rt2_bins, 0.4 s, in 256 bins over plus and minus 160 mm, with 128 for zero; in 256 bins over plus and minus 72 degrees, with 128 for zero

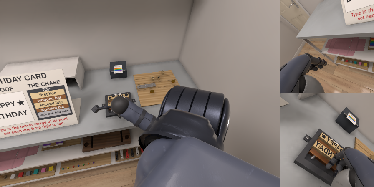R 391 -369 40, 0 0 -100, 65 -76 0, 28, tips 15 17 124, 15 77 125, 6 44 74, -10 40 66, -22 39 60. L 610 228 100, 0 0 -100, -100 0 0, 96, tips 15 12 123, 21 -106 124, 4 -106 125, -13 -107 122, -28 -104 102. Base. Head -60 48. Camera 87 -68 654, 33 -58 -75, -87 -50 0

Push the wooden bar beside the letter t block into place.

0 128 127 118 128 128 128 180 128 128 128 128 128 128 128 128 128 128 128 128 128 128 128 128 128 128 128 128 128 0 128 128 128 128 128 128 128 128 128 128 128 128 128 128 128 128 128 128 128 128
